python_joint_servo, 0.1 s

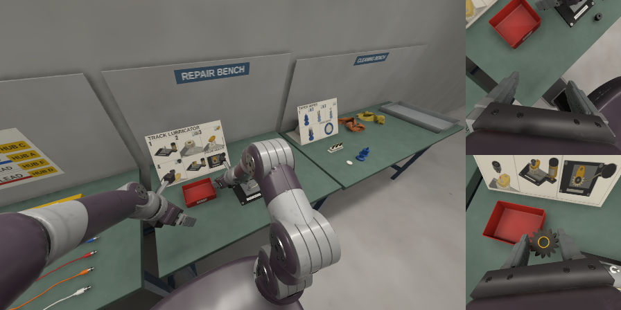R joints 7 2 55 95 112 21 42, 507 -171 102, 60 26 -76, 41 -91 1, 56. L joints -21 -7 9 132 29 32 126, 327 26 225, 19 -34 -92, -80 -60 6, 94. Torso joints 712. Base. Camera 18 -34 735, 68 -30 -67, -40 -92 0
right.servo_j([0.126, 0.027, 0.958, 1.658, 1.947, 0.367, 0.737])
right.gripper.move(0.056)
left.servo_j([-0.367, -0.129, 0.155, 2.300, 0.500, 0.554, 2.194])
left.gripper.move(0.094)
torso.move(0.712)
base.move(0.000, 0.000, 0.000)

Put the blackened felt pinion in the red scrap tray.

right.servo_j([0.019, 0.138, 0.895, 1.595, 1.888, 0.378, 0.787])
right.gripper.move(0.046)
left.servo_j([-0.366, -0.129, 0.156, 2.299, 0.503, 0.555, 2.190])
